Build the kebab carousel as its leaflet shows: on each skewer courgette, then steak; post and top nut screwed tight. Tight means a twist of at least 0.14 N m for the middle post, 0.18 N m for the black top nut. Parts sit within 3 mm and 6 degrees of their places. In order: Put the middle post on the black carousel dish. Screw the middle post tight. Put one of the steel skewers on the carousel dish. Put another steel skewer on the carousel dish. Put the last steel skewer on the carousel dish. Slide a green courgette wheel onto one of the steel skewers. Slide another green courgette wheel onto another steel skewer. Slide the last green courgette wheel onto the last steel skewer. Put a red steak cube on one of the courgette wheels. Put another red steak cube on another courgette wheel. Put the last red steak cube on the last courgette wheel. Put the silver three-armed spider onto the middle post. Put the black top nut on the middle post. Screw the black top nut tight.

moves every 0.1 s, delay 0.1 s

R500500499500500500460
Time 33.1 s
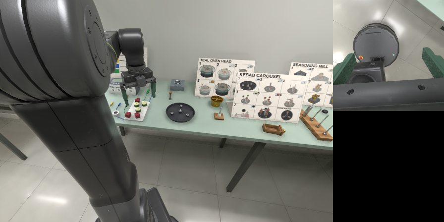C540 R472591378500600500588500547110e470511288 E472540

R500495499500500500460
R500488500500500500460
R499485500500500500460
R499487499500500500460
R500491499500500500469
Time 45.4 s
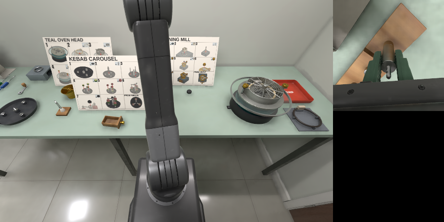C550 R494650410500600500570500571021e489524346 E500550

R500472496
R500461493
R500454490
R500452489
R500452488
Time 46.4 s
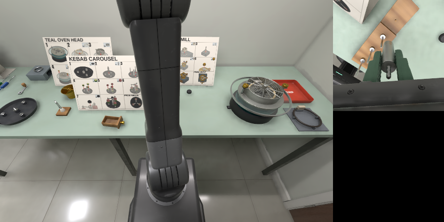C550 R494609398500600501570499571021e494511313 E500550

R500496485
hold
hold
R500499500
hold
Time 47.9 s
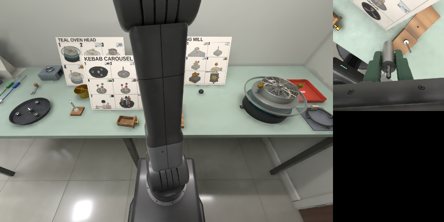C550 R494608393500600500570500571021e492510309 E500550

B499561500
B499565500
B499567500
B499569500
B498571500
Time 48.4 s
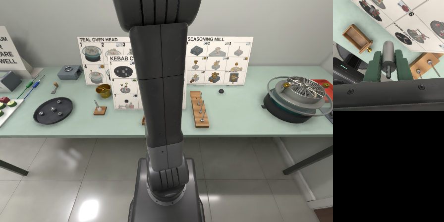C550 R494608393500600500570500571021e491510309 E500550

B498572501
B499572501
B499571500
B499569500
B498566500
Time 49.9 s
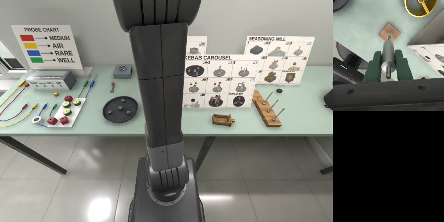C550 R495608393500600500570500571021e495510309 E500550

hold
hold
hold
hold
hold
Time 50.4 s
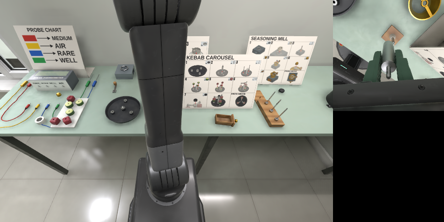C550 R494608393500600500570500571021e495510309 E500550

R490499498
R478499497
R466499496
R458499496
R453500495
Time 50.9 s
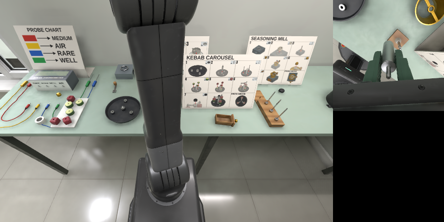C550 R483608392501600500570499571021e492510309 E500550

R452502495
R452506495
R453510495
R455516495
R457521496
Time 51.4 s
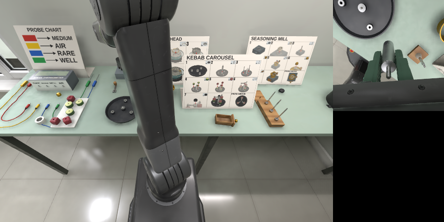C550 R457612390501600500570499571021e484512313 E500550

R460527496
R464531496
R471533497
R478533498
R488528498
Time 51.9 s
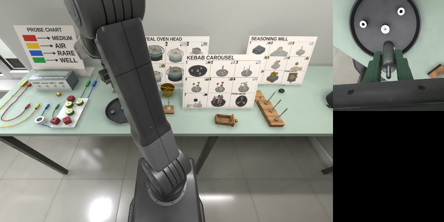C550 R438628388501600500570499571021e472517322 E500550

R495519499
R500509499
hold
hold
hold
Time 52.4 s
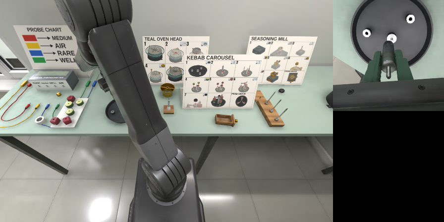C550 R435635388500600500570500571021e469518325 E500550

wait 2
R502505501
R504511503
R504513503
R503510503
R502505501
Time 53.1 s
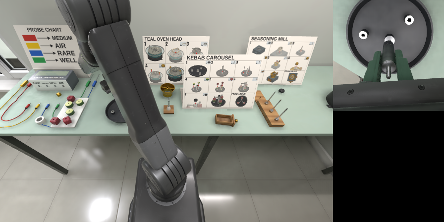C550 R436640389500600500570500571021e467520328 E500550

hold
hold
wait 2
R501500499
R501502499
R501503500
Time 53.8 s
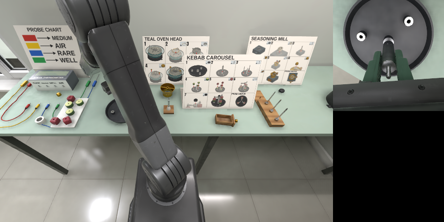C550 R436642390500600500570500571021e467520329 E500550

R501503500
R501503499
R501503499500500501500
R501504499
R502504500
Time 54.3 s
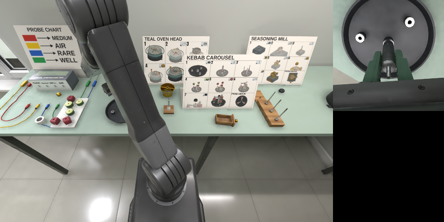C550 R436644390500600500570500571021e466521330 E500550

R501502500
R501498499
hold
hold
hold
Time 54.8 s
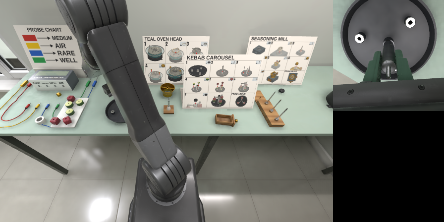C550 R437645390500600500570500571021e466521330 E500550

hold
hold
R501499500500500500514
R501499500500500500509
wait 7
R502499498
R502498498499500500500
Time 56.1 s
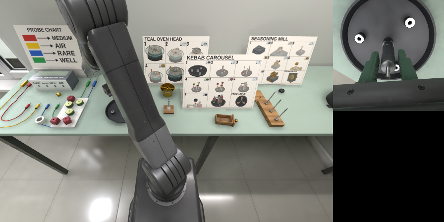C550 R437645390500600500570500571030e466521330 E500550

hold
hold
hold
R501499499500478500500
R501499499500456500500
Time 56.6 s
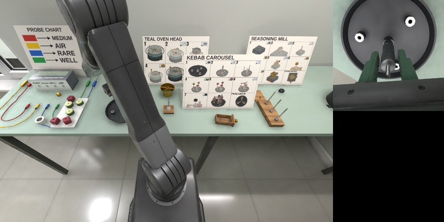C550 R437644390500600499567501574030e466521330 E500550

R501499499501448500500
R501499499501447500500
R501499499500447500500
R501499499500448500500
R501499499500448500500
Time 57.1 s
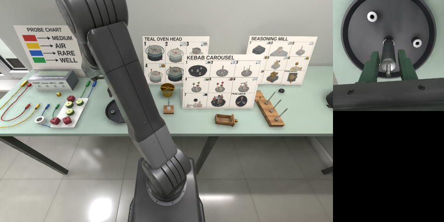C550 R437644390501600500476500597030e466521330 E500550

R501499499500447500500
R501499499500447500500
R501499499500448500500
R501499500500448501500
R501500500500447501500
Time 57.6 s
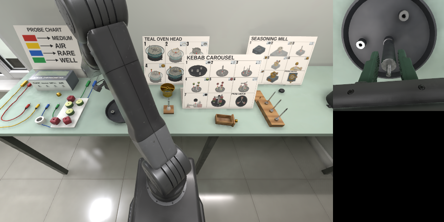C550 R437644389501600500405501533030e466521330 E500550

R501500499500447500500
R501499499500451500500
R501499499500470500500
R501499500501490500500
hold
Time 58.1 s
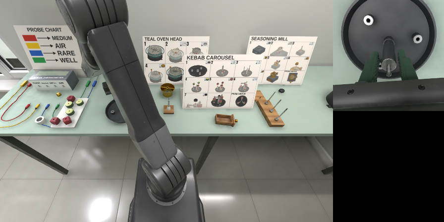C550 R437644390501600500409501458030e466521330 E500550

R501499499500500501500
R501499499500500500470
R501500499500500500500
hold
hold
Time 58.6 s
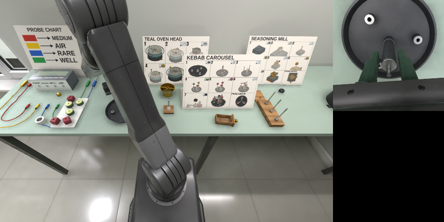C550 R437644389500600501410500457021e466521330 E500550

hold
hold
R501499500500504500500
R501499500500523500500
R501499499500543500500
R501499499500552500500
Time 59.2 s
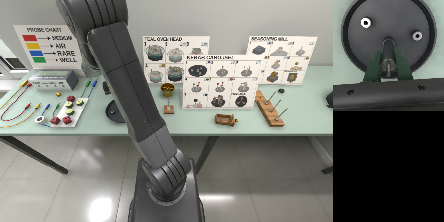C550 R437644390500600500401501490021e466521330 E500550

R501499499500554500500
R501499500500555500500
R502499500500554500500
R502499499500554500500
R502499499500554500500
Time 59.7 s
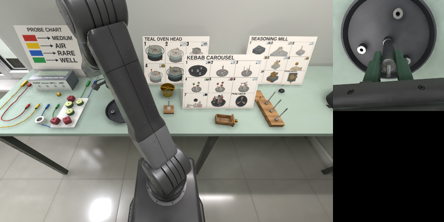C550 R437644389501600500440500580021e466521330 E500550

R502499499500554500500
R502499499500555500500
R502499499500555500500
R502499499500554500500
R502499499500554500500
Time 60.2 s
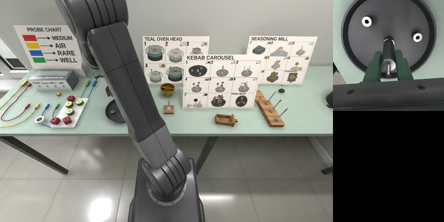C550 R437644389500600500537500593021e466521330 E500550

R502499499500554500500
R501499499500554500500
R501499499500555500500
R501499499500555500500
R502499499500554500500
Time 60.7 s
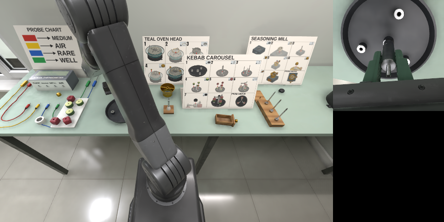C550 R437644390500600500599500516021e466521330 E500550

R502499499500554500500
R501499499500554500500
R501499499500554500500
R501499499500554500500
R501499499500555500500
